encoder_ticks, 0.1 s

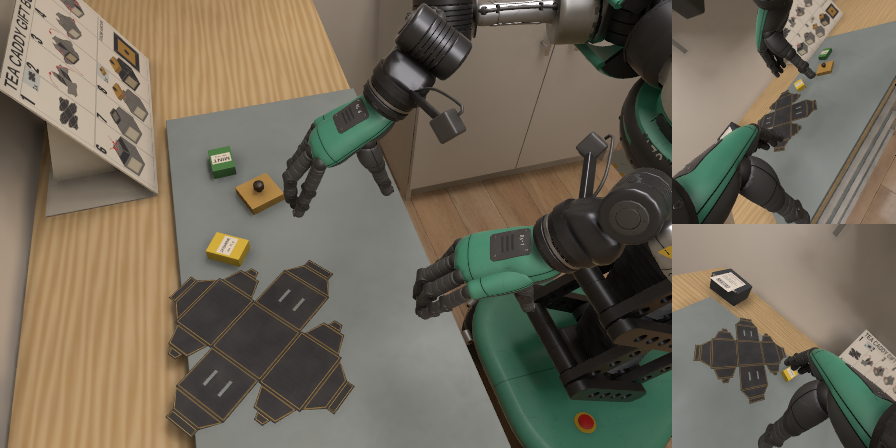R joints 98 20 -62 92 50 -99 58, 596 -15 204, 0 0 -100, 100 0 0, 96, tips 15 -12 123, 21 106 124, 4 106 125, -13 107 122, -28 104 102. L joints 82 59 -48 127 73 -86 36, 481 152 177, 0 0 -100, -91 41 0, 96, tips 15 12 123, 21 -106 124, 4 -106 125, -13 -107 122, -28 -104 102. Torso joints 162. Base. Camera 715 456 742, -14 -62 -77, -97 25 -2
3162,2275,1344,3093,2620,917,2711,96,15,-12,123,21,106,124,4,106,125,-13,107,122,-28,104,102,2985,2725,1507,3491,2877,1067,2456,96,15,12,123,21,-106,124,4,-106,125,-13,-107,122,-28,-104,102,162,0,0,2048

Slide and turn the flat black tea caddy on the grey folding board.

3140,2290,1343,3081,2630,971,2640,96,15,-7,124,21,101,125,4,101,125,-13,102,122,-28,101,104,2986,2684,1485,3440,2846,1074,2438,96,15,7,124,21,-101,125,4,-101,125,-13,-102,122,-28,-101,104,162,0,0,2048
